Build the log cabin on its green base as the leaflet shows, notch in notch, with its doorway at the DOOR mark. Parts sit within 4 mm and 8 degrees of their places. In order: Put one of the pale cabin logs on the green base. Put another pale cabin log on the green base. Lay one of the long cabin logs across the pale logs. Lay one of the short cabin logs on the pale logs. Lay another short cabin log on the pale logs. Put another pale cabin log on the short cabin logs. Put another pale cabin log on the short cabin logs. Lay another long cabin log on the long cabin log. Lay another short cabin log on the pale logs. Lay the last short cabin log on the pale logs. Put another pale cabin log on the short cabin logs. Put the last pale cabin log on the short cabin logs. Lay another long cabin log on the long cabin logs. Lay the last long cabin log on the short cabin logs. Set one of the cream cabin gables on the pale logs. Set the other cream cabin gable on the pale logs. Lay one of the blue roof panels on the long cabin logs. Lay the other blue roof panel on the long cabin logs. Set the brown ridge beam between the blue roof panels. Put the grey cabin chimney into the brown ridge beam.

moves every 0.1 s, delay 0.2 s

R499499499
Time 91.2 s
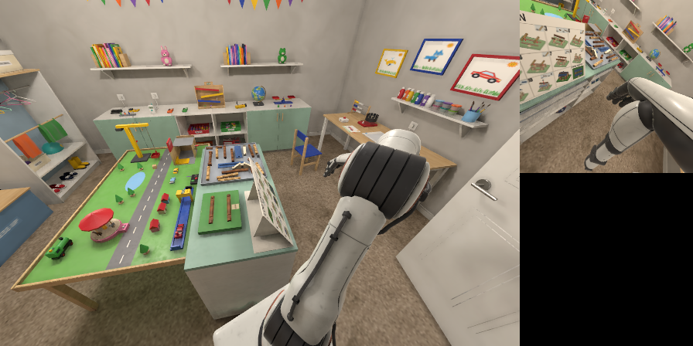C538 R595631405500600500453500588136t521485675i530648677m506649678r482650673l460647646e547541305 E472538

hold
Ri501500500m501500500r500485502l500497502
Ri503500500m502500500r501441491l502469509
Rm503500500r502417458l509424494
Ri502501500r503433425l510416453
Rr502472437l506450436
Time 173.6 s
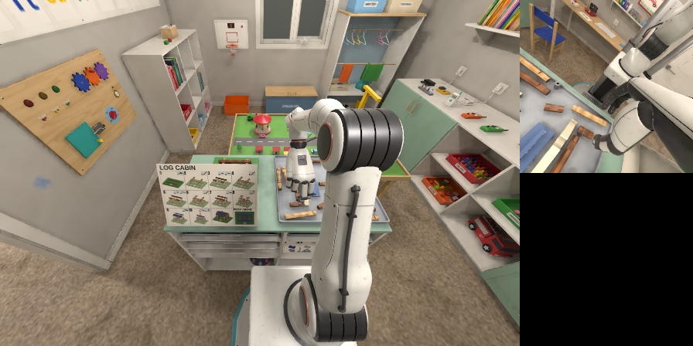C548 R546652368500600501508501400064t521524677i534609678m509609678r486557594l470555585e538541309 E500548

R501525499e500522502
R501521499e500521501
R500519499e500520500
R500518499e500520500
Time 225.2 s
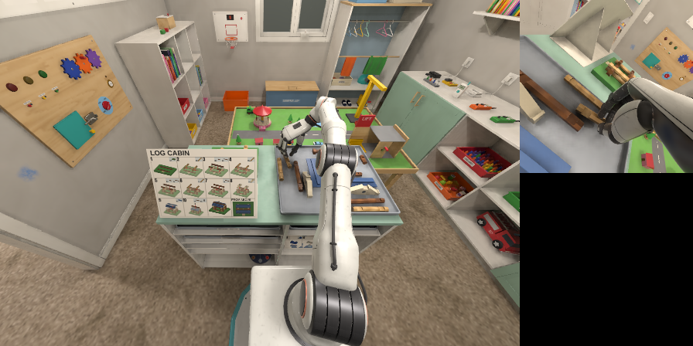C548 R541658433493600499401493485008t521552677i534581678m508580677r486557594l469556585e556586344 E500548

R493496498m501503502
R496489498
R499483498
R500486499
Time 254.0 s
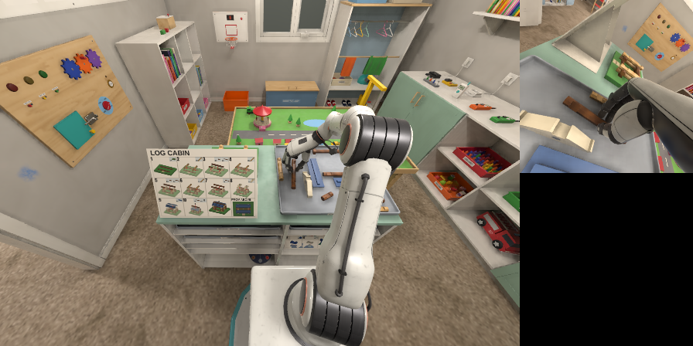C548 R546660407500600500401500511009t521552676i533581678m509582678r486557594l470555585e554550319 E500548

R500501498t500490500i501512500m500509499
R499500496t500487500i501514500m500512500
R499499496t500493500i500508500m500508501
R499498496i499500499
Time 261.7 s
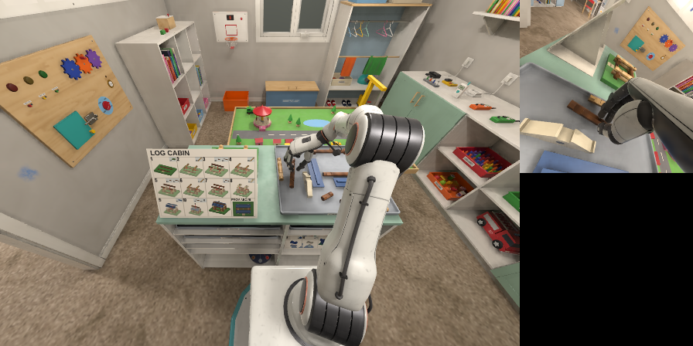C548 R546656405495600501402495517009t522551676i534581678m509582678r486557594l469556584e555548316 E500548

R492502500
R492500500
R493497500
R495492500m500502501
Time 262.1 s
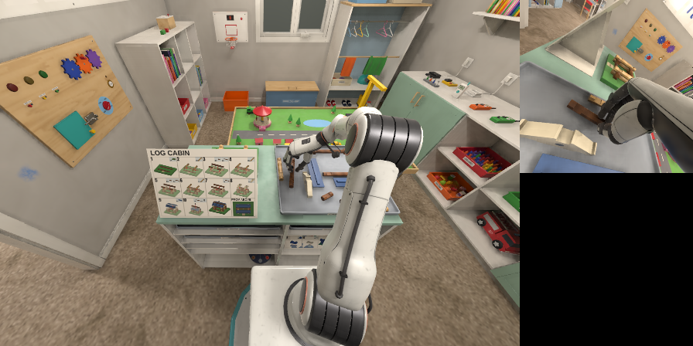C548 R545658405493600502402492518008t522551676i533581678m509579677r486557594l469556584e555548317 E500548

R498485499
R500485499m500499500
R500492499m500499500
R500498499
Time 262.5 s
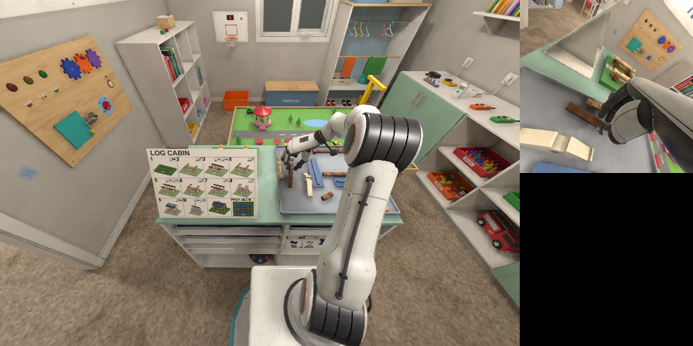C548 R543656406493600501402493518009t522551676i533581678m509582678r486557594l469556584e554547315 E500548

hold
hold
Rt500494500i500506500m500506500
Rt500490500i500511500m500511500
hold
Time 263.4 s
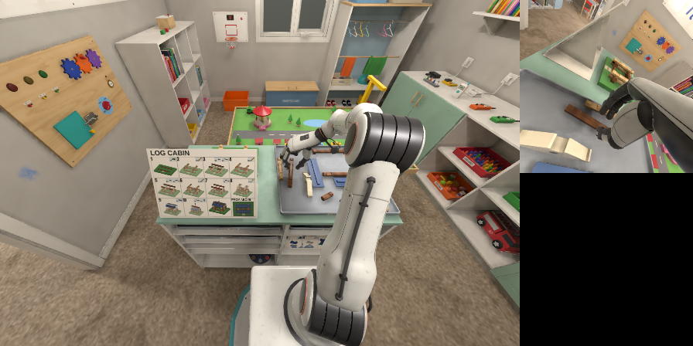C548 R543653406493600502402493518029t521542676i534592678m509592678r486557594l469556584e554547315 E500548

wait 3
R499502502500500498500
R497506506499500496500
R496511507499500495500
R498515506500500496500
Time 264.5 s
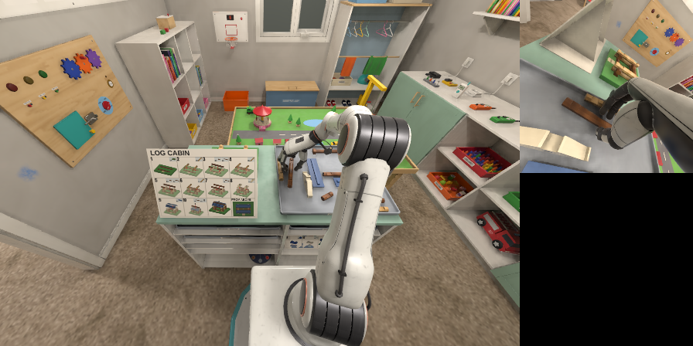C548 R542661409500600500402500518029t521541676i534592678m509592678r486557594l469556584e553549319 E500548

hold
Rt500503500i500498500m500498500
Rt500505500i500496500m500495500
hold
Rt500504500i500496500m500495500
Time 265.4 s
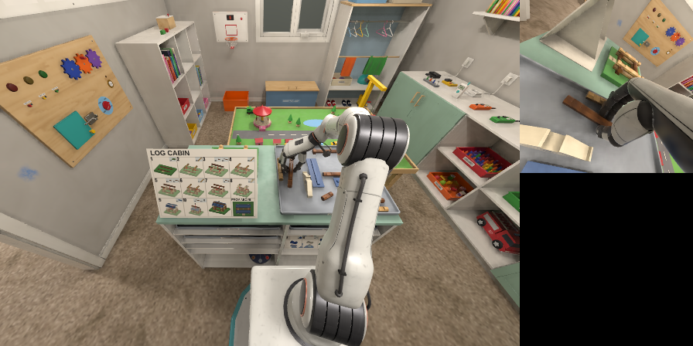C548 R542663409500600501402500518020t522545677i534587678m509587678r486557594l469556584e553550319 E500548

Rt501514497i499496499m500493498r500500496l501501496
Rt501515496i499493498m499492497r500500496
Rr500500496l501501496
Ri499493498r500500496l501501497
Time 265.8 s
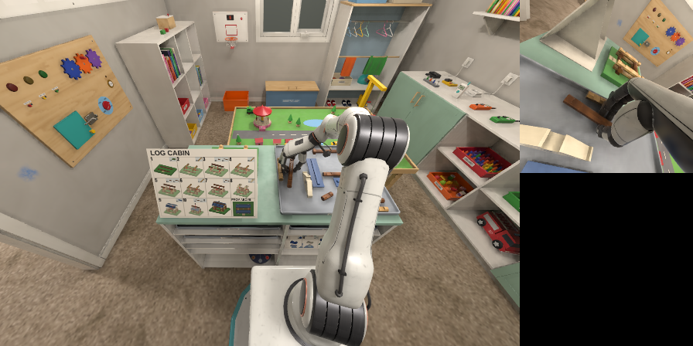C548 R542663409500600501402500518018t522547676i534587678m509586678r486557592l470556583e553550319 E500548

R500497499r500500496l500501497
R500488499r500501496l500501497
R499477500r499501496l500501497
R494469504500503500500
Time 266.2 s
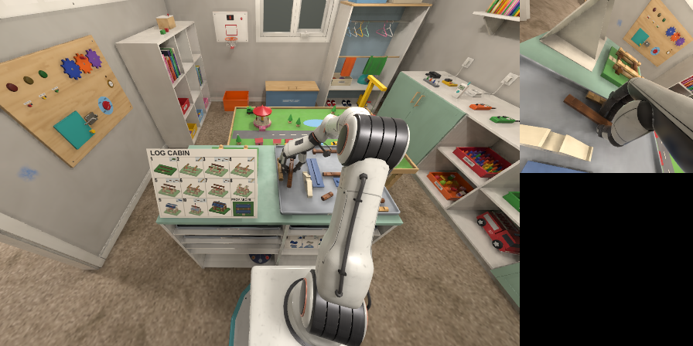C548 R542663409500600501402500518017t522547676i534586678m508585678r486557587l470557578e553550319 E500548

R488469508499507500500r500501496l500501497
R480477514499511500500
R473485519500514500500
R469491521501516500500t500514496r499502499l500500499
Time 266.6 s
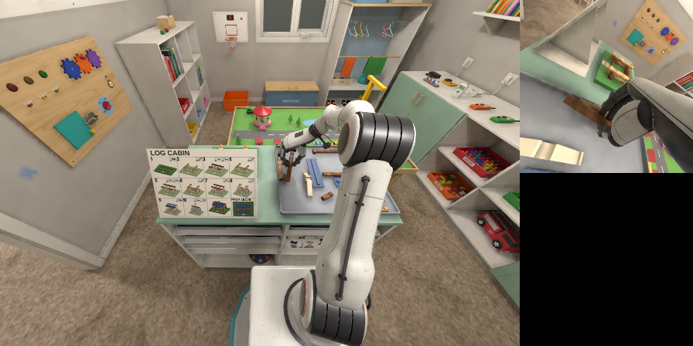C548 R540651411500600500403500523017t522547676i534586678m508585678r486558582l469559574e551547315 E500548

R468493523501518500500
R467494523501518500500
R467494523502518500500
R467494521502518500500
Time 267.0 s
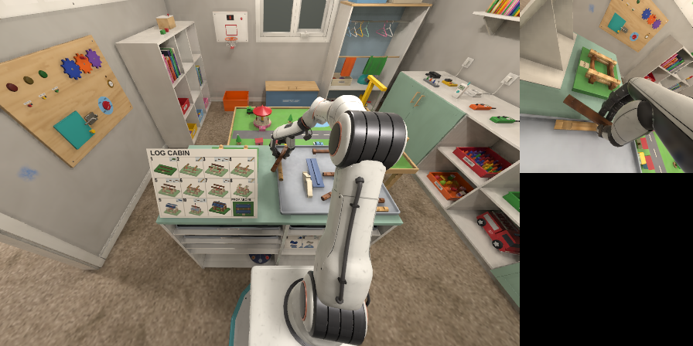C548 R527647420500600499411501545017t521547676i534586678m508585678r486560580l469559572e545545315 E500548

R467494519502518500500
R468495517502517500500
R468495514502517500500
R468495511502518500500
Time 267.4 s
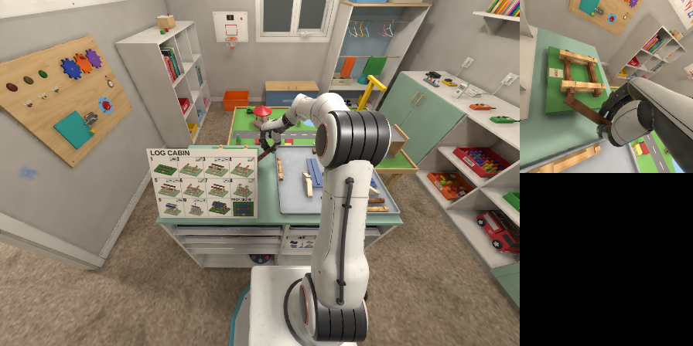C548 R514645429500600498424502565017t521547676i534586678m508586678r486560580l469559572e539545315 E500548

R467494509502518500500
R467494507502518500500
R468495506502517499500
R469495504502517499500
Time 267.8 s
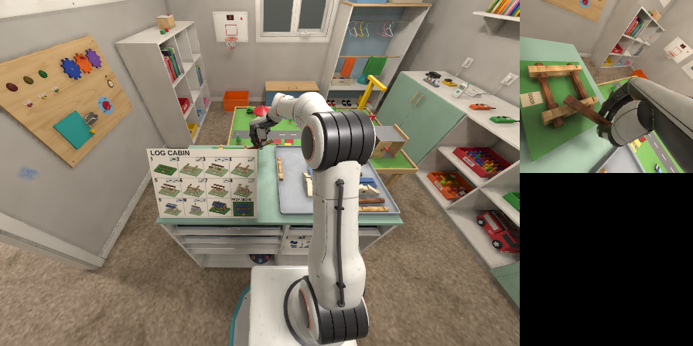C548 R500643435500600498444502583017t521547676i534586678m508586678r486560580l469559572e532545314 E500548

R468495502502517500500
R468494501501517500500
R468495501501517499500
R469496502501517499500
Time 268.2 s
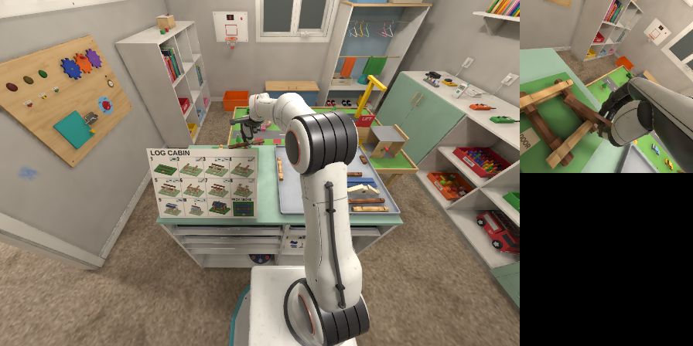C548 R485641438500600499472501596017t521547676i534586678m508586678r486560580l469559572e525545313 E500548

R471499502501516499500
R479508501501511499500
R489517499501506499500
R497514499
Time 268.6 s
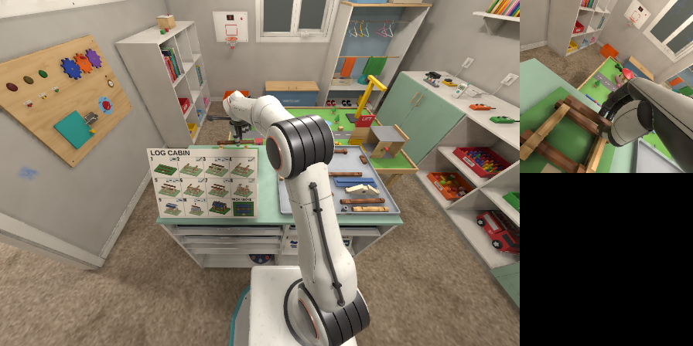C548 R472639439499600499494501600017t521547676i534586678m508586678r486560580l469559572e516548314 E500548

hold
hold
hold
hold
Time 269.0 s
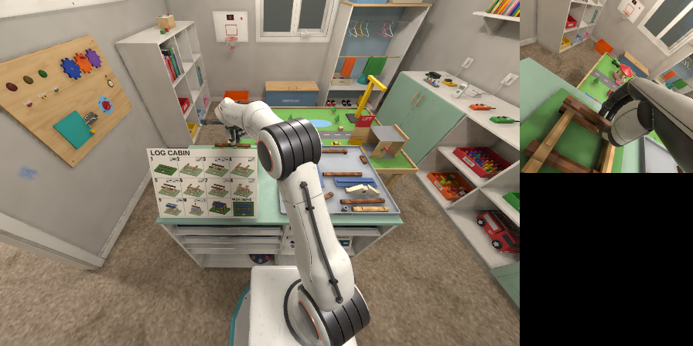C548 R468645440500600500503500600017t521547676i534586678m508586678r486560580l469559572e513551316 E500548

hold
R502498499
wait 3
R500504499
R500509498501499500500
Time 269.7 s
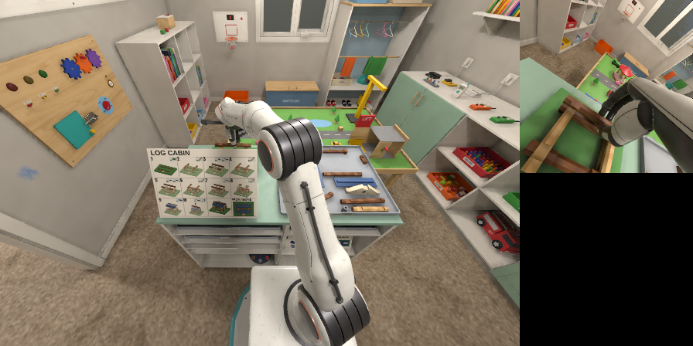C548 R468645440501600500503500600017t521547676i534586678m508586678r486560580l469559572e514550316 E500548

R500511498
R501508499501499501500
R501504499
hold
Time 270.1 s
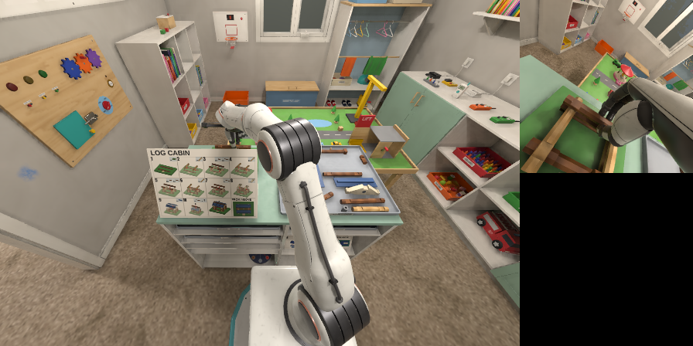C548 R468648439501600501502499600017t521547676i534586678m508586678r486560580l469559572e513551316 E500548

hold
Rt500510497i499494498m500494498
Rt500503499i500498499m500498499
Rt500499500i500501500m500501500
Rt500499500i500502500
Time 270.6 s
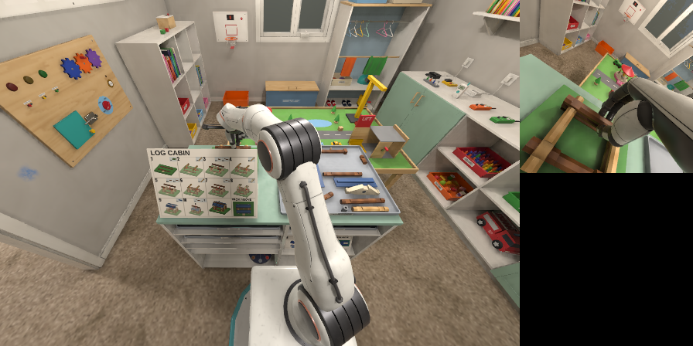C548 R468650439500600501501499600017t521547676i534586678m508586678r486560580l469559572e513551316 E500548

R501499499t500499500i500502500m500502500
Rt500498500i500503500m500503500
Rt500495500i500505500m500506500r500499502l500499502
Rt500489500i500510500m500511500r500498506
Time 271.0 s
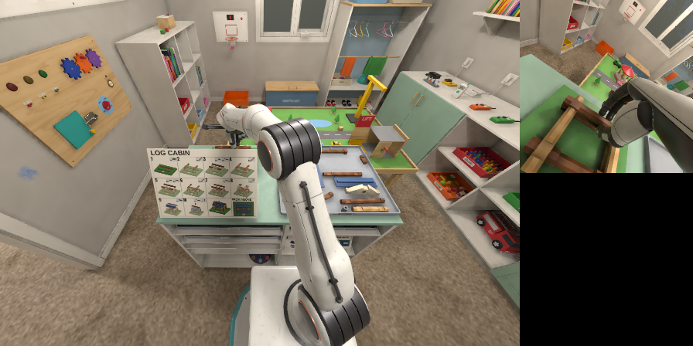C548 R468650439500600501501499600021t521545676i534588678m509587678r486560580l469559572e513551316 E500548

Rt500485500i500514500m500514500r500499505l501497507
Rt500485500i500515500m500515500r500498509l501499504
Rl501498507
Rr500499506l501499506
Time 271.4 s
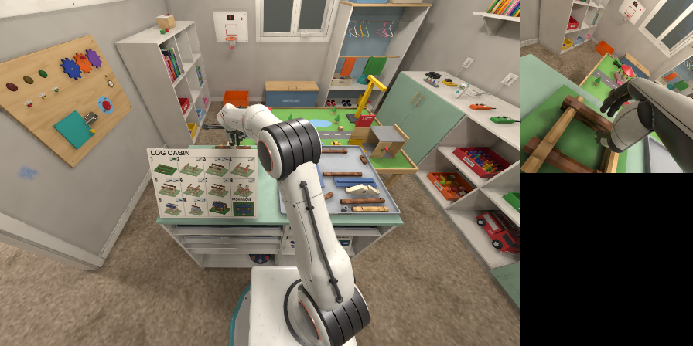C548 R468650439500600501501499600049t521531677i534601678m509602678r486559586l469557577e513551316 E500548

Rl501498504
Rr500500502l501500502
hold
hold
hold
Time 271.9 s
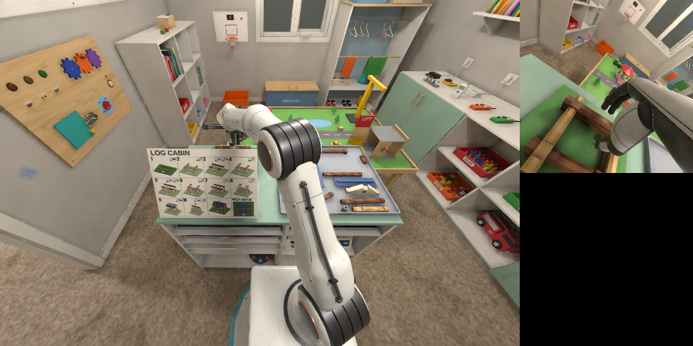C548 R468650439500600501501499600063t521524677i534608678m509609678r486557594l470555584e513551316 E500548

hold
R501497499
R501487499
R504477498500501500500
R515475494500504500500
R529481488500507500500
R540490484500510500500
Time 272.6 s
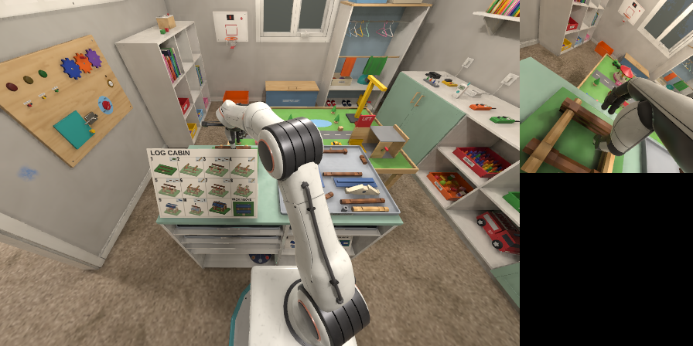C548 R468645439500600501502499600063t521524677i534608678m509609678r486557594l470555584e514550315 E500548

R545498481499512500500
R548502480499513499500
R549503479499513499500
R549503479499513499500
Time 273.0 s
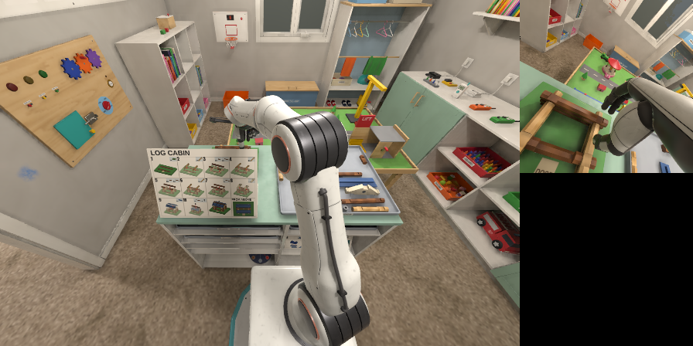C548 R484640433499600501516499599063t521524677i534608678m509609678r486557594l470555584e520542307 E500548

R548503479499513499500
R548503477499513499500
R547503476499512499500
R546502474499512499500
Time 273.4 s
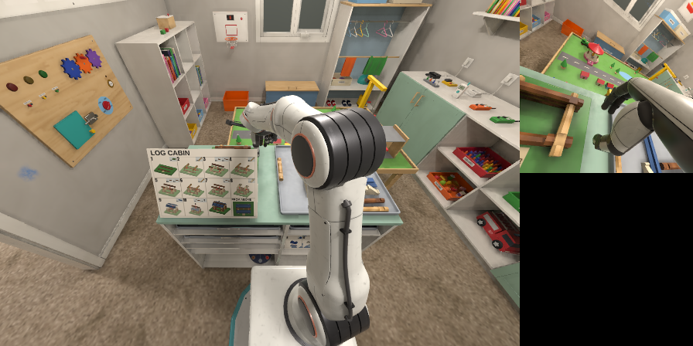C548 R505641424500600501535499593063t521524677i534608678m509609678r486557594l470555584e527537299 E500548

R545503472499512499500
R544503470499512499500
R544503469499512499500
R543502468499512499500
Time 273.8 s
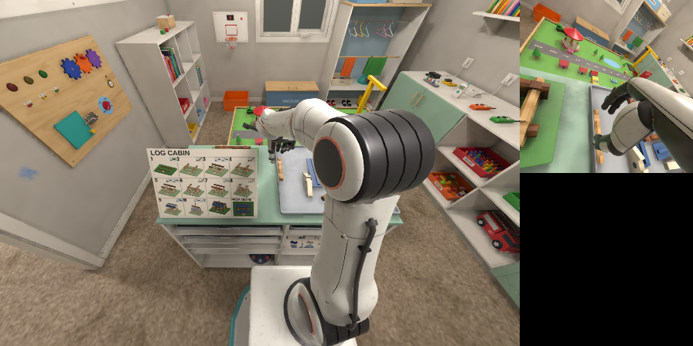C548 R524643413500600501552499585063t521524677i534608678m509609678r486557594l470555584e532533290 E500548

R542503467498511499500
R541503466498511499500
R541503466499511499500
R540502466499511499500
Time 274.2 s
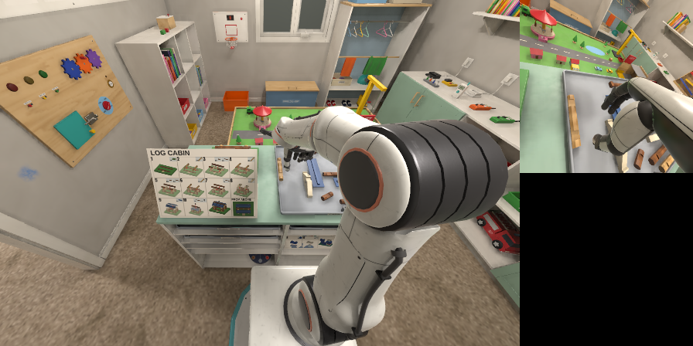C548 R543644399500600501566500575063t521524677i534608678m509609678r486557594l470555584e536530280 E500548

R540503465499511499500
R540503465499511499500
R540503466499511499500
R538505467499511499500
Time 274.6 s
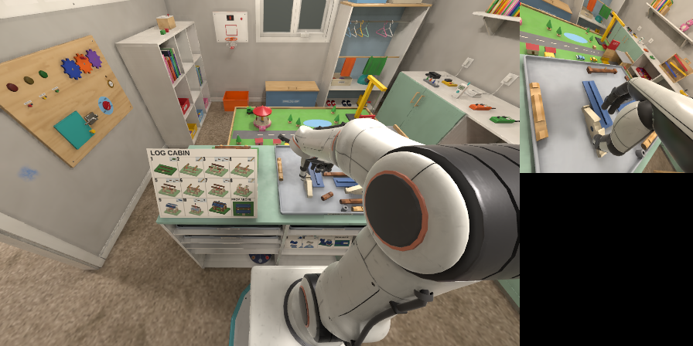C548 R560645384500600501577500563063t521524677i534608678m509609678r486557594l470555584e539528270 E500548

R535508469499510499500
R524514479499507499500
R512519490
R504514496499501499500
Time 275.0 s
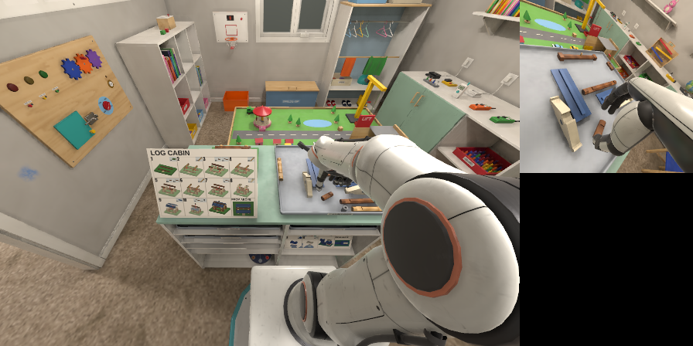C548 R576647370499600501586500550063t521524677i534608678m509609678r486557594l470555584e538528262 E500548

hold
hold
hold
hold
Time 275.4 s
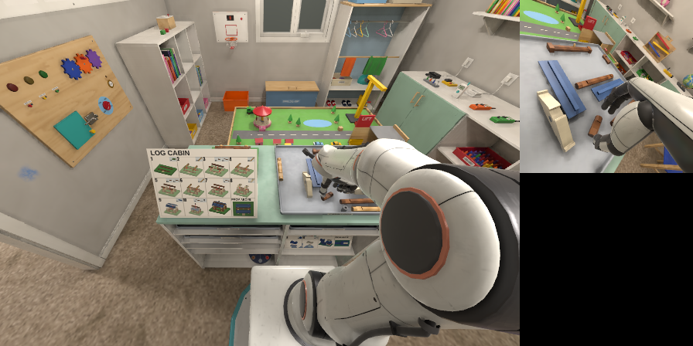C548 R579653367499600500588501548063t521524677i534608678m509609678r486557594l470555584e539528264 E500548

hold
R500500500
hold
R500500500
R500500500
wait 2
R500510500
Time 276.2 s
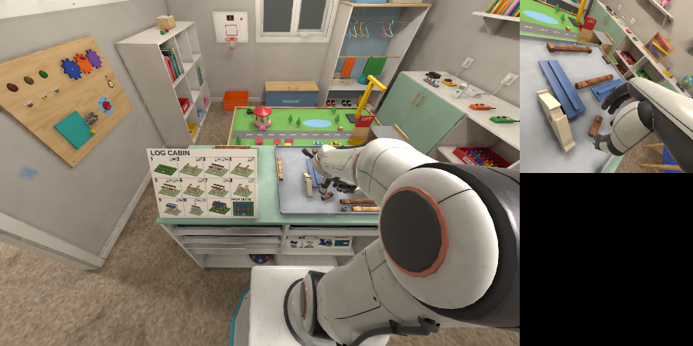C548 R579653367500600500588500548063t521524677i534608678m509609678r486557594l470555584e539528264 E500548

R500521500
R500524500
R500519499
R500511499
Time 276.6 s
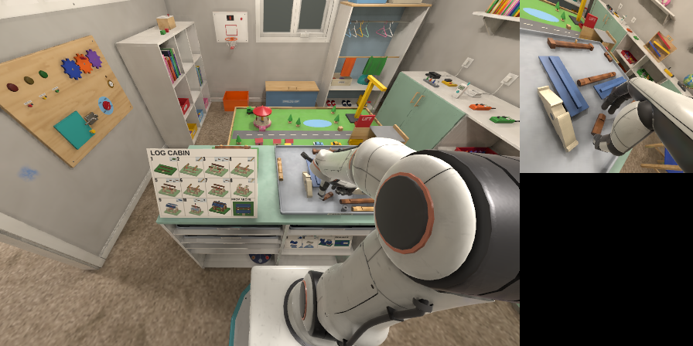C548 R579659367500600499588500548063t521524677i534608678m509609678r486557594l470555584e539528268 E500548

hold
hold
Rt500503500i500498500m500497500
Rt500505500i500496500m500495500
Ri500496500
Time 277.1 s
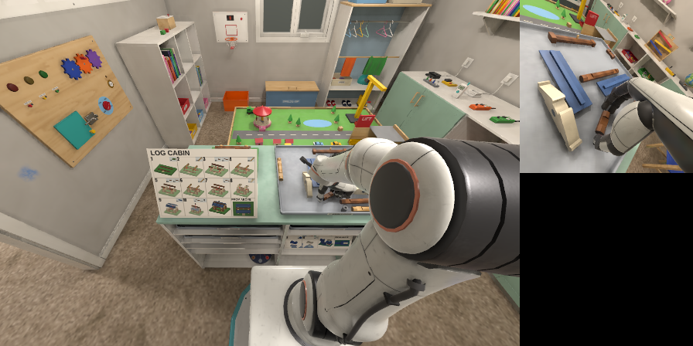C548 R579663367500600500588500548063t521524677i534608678m509609678r486557594l470555584e540528272 E500548

Rt500504500i500496500m500495500
Rt500504500i500496500m500495500
Rt500499500i500496500m501500500
Rt500501500i500501500m500499500
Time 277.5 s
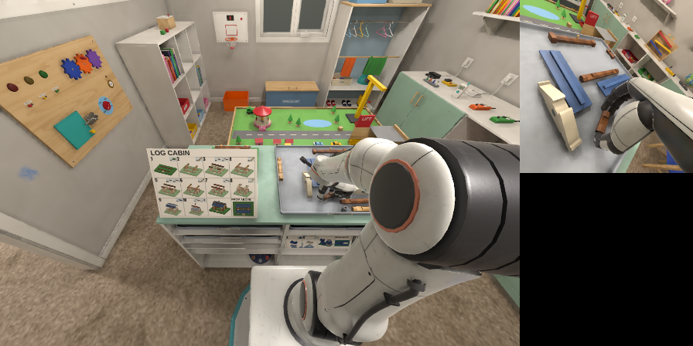C548 R579663367500600500588500548054t521528677i534603678m508603678r486557594l470555584e540528272 E500548

Rt501506499i500499500m500498499r500500499l500500499
Rt501510499i499498500m500495499r500500496l500500496
Rt501511498i499496499l501501496
Rr500500496l501501496
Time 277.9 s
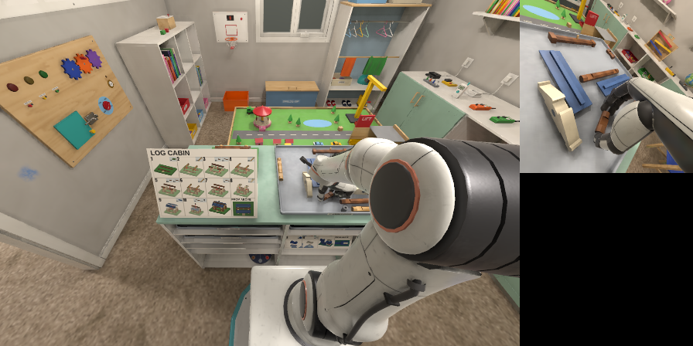C548 R579663367500600500588500548054t521528677i534603678m509602678r486557594l470555584e540528272 E500548

Rt500510498i500495499m500494498r500500496l501501496
R501498500r500501496
R501488500t500510499r500501496l500501497
R500477500r500501496l500501497
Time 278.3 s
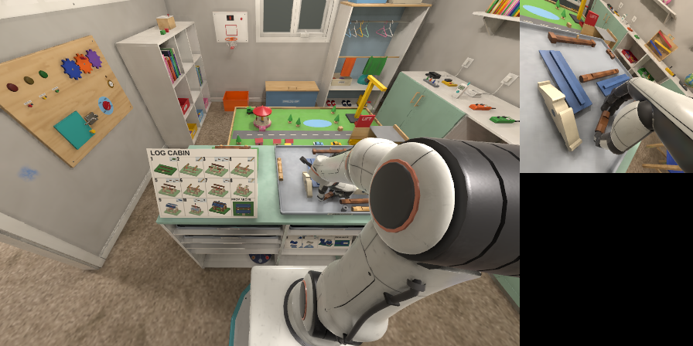C548 R579663367500600500588500548052t521529676i534602678m509602678r486557587l470557578e540528272 E500548

R498469502500499500500
R495468506499497500500r500501496l500501497
R487473516499493500500
R478480526500488500500
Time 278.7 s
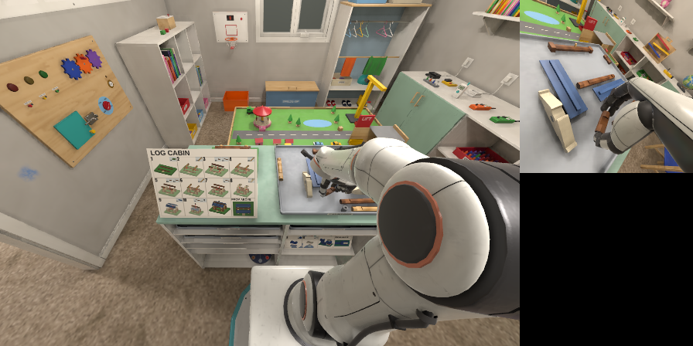C548 R579652368500600500587500549052t521529677i534602678m509602678r486558583l470558575e539528266 E500548

R473487532500484500500r499502499l500501499
R471493534500483501500
R469497536500483501500
R469498536500483501500
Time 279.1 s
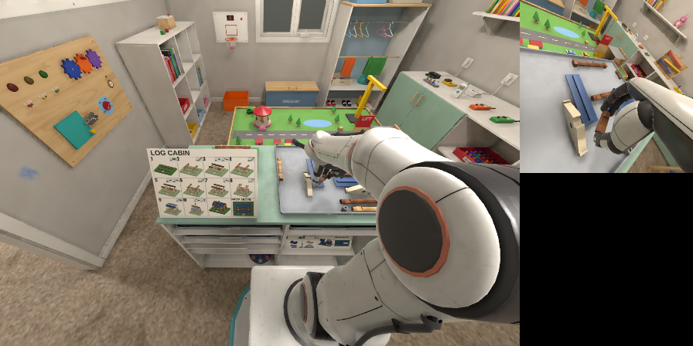C548 R569645380501600499576500565052t521529677i534602678m509602678r486559580l469559572e539528265 E500548

R469498537501482501500
R468498538502482501500
R468498537501482501500
R468498537501482501500
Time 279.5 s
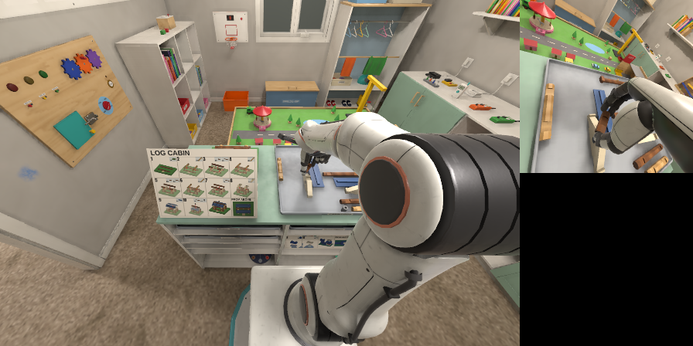C548 R555644396501600499557500582052t521529677i534602678m509602678r486560580l469560572e539529275 E500548

R469498537502482501500
R469498537502482502500
R469498537501482502500
R470498537501483501500
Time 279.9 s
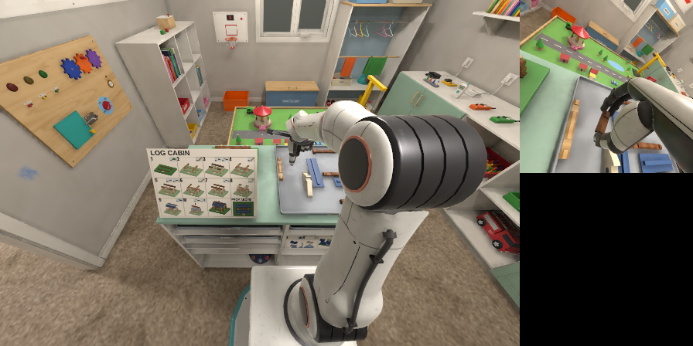C548 R541643413501600499532501595052t521529677i534602678m509602678r486560580l469560572e538531287 E500548

R469498536502482501500
R468498533502482502500
R469498526502483502500
R469497520502482502500
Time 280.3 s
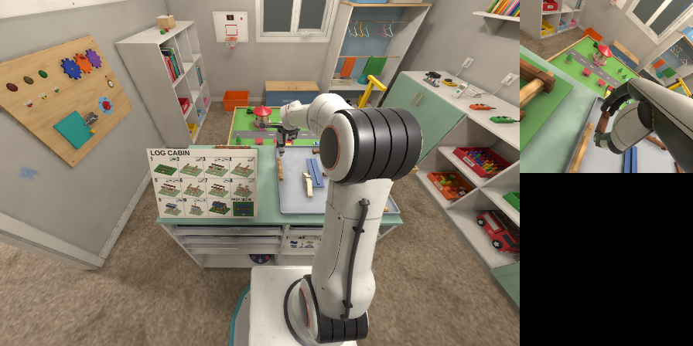C548 R529643427502600498508501600052t521529677i534602678m509602678r486560580l469560572e536536300 E500548

R469497513501482502500
R469498508501483501500
R469498504501483501500
R470498500501482502500
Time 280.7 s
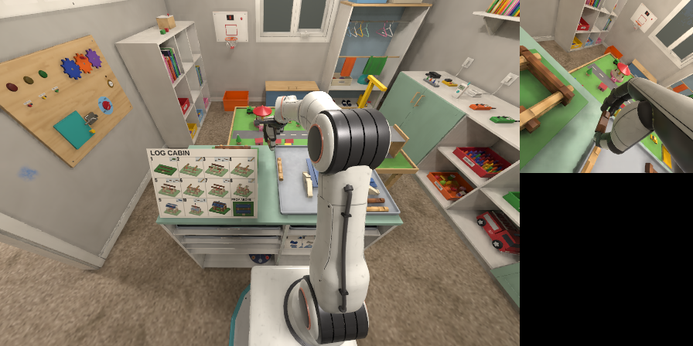C548 R514642437501600499478501597052t521529677i534602678m509602678r486560580l469560572e534541309 E500548

R469498497501482502500
R468499495500482502500
R469498493500483502500
R470498491500483501500
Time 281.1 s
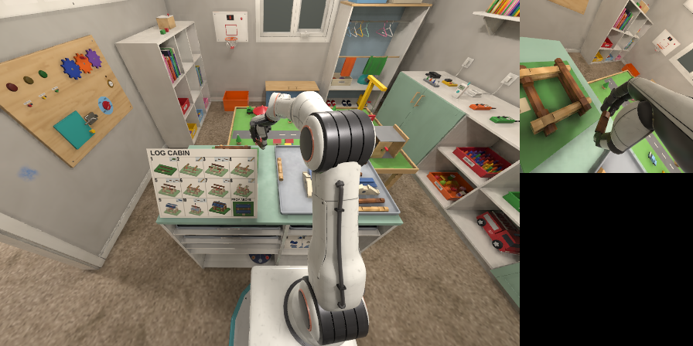C548 R501641438501600500455500589052t521529677i534602678m509602678r486560580l469560572e532544313 E500548

R469499488500482501500
R470498487500483501500
R470498485499483501500
R469499484499482501500
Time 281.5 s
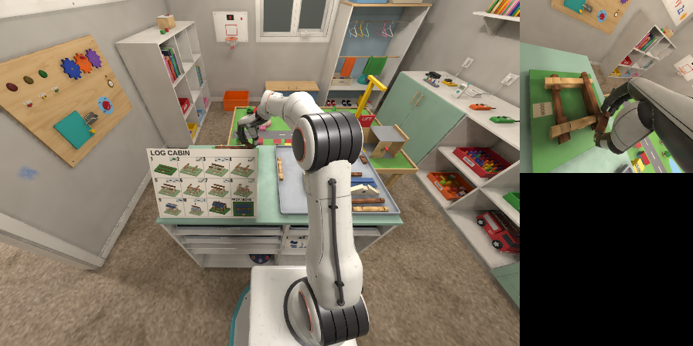C548 R485641434501600501430500571052t521529677i534602678m509602678r486560580l469560572e529546315 E500548

R470499484499483501500
R470498484499483502500
R470498484499482501500
R469499484499482501500
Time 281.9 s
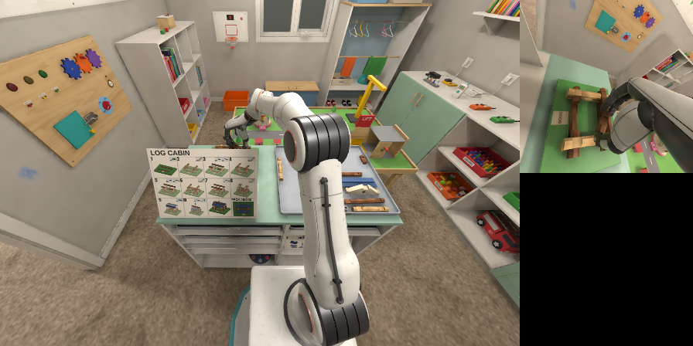C548 R471640428501600501414500550052t521529677i534602678m509602678r486560580l469560572e526548317 E500548

R469498484499483501500
R470499484499483501500
R470500485499483501500
R473503486499484500500
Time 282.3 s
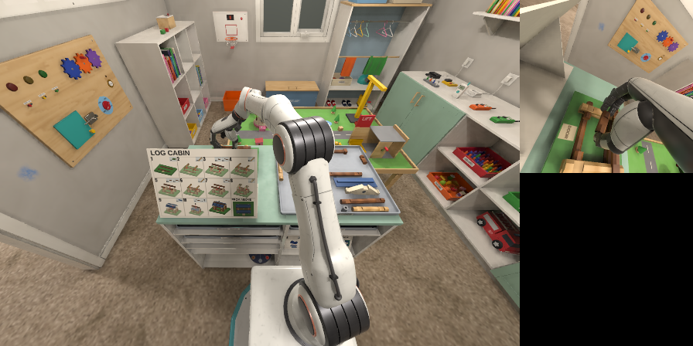C548 R457639421500600501403500525052t521529677i534602678m509602678r486560580l469560572e521552320 E500548

R482511490499489500500
R491518494500495501500
R498513498
hold
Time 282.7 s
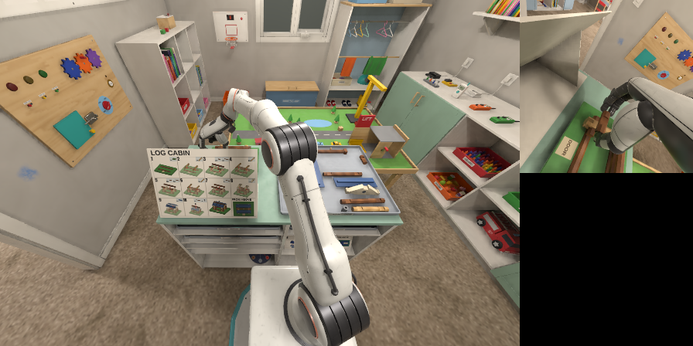C548 R447641417501600500400501505052t521529677i534602678m509602678r486560580l469560572e515558324 E500548

R501499499
hold
hold
hold
